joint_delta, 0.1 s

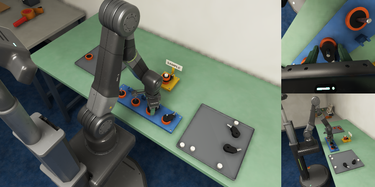R joints 7 31 123 0 27 34, 343 -101 46, 0 0 -100, 67 74 0, 54. Torso joints 498. Base. Camera -233 -420 982, 52 35 -78, 57 -82 1

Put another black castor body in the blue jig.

R500484497500519500500 B500500500
